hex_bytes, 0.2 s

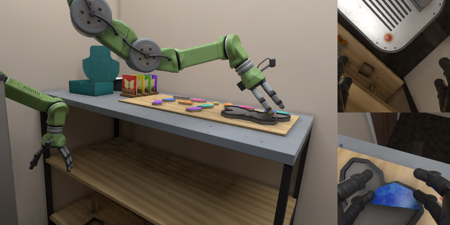R 362 133 762, 63 74 -22, -30 -3 -95, 58, tips 18 -37 147, 18 37 146, -18 38 146, -18 -38 147. L -481 472 919, -8 99 -11, -98 -10 -14, 126, tips 18 74 147, 18 -74 147, -18 -74 147, -18 74 147. Base. Camera 1058, 1 22 98, 100 -5 0

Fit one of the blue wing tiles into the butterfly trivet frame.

7F780C8058008008008808007F480A800817809800813801800800800800800800800800800000800800800800800800800800800800800800800800800
